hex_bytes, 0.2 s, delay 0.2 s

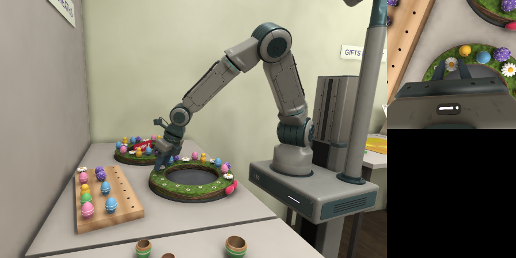R -116 303 800, -35 91 21, 51 0 86, 33. Base. Camera 358, 1 19 98, 100 -3 0

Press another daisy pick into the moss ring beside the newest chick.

7EA80682C800800800CF5800800800
